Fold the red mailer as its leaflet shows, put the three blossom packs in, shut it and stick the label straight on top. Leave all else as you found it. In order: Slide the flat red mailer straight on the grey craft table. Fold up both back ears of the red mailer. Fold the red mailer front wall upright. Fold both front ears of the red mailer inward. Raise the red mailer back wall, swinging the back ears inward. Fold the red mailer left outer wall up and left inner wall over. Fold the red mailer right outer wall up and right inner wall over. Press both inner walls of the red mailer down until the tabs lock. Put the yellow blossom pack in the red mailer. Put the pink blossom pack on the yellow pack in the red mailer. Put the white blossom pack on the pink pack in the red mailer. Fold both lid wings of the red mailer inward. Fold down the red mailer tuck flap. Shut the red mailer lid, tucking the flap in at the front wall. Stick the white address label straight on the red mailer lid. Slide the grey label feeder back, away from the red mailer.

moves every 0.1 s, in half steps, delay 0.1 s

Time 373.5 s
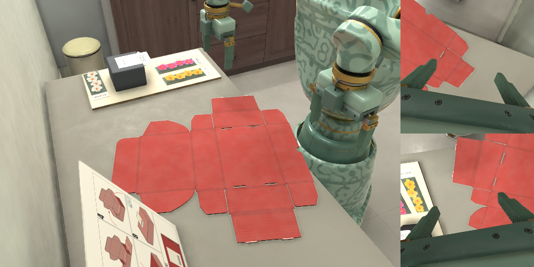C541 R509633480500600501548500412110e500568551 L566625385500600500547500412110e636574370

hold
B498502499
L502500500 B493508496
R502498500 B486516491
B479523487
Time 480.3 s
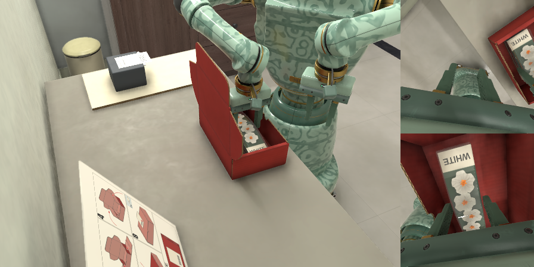C541 R528668440500600500406500466058e491597501 L570645422500600501412499548040e639574439

R502512502
R500504502500500500505
hold
R500496500
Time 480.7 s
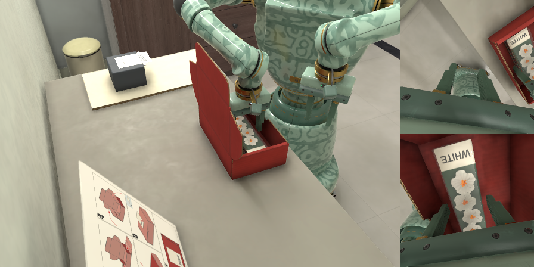C541 R528669440500600500406500466070e491598501 L570645423500600501412499548040e639574439

R502484500
R502468500
R502442502
R500422502
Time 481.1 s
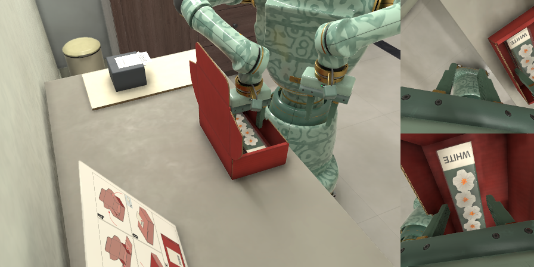C541 R528663440500600500406500466070e491594502 L570645422500600501412499548040e639574439

R499420504
R502428512
R506442539
R508454568
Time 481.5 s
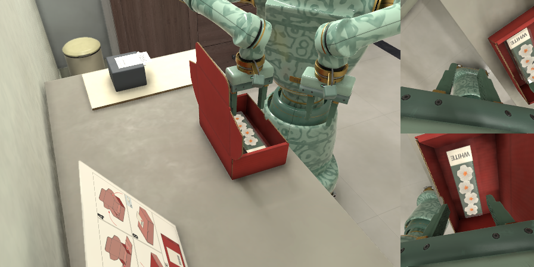C541 R528649442500600499406500466070e491587504 L570645422500600501412499548040e639574439

R507460578
R506464570
R506478541
hold
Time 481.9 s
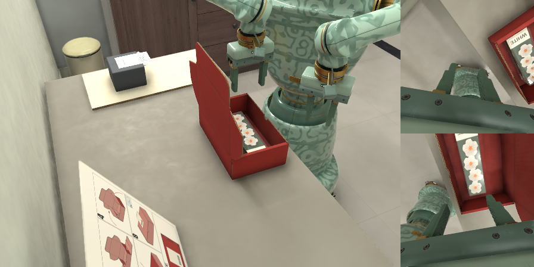C541 R529641456500600499406500466070e484581513 L570645423500600501412499548040e639574439

R502500502
hold
hold
hold
B500502498
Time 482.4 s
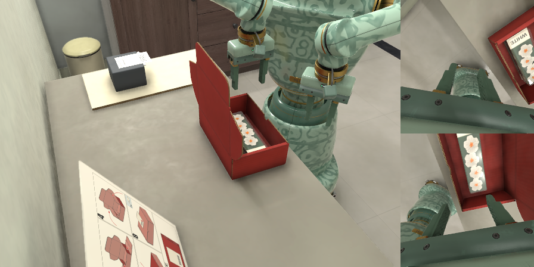C541 R530641457500600500406500466070e484580513 L570645423500600501412499548040e639574439

B500508491
B500518481
B501528471
B502536462
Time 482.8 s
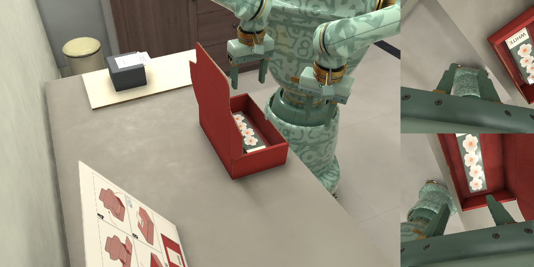C541 R530641457500600500405500468070e485580515 L569645422500600501414500550040e638574437

B502543453
B503550445
B504557439
B504561435
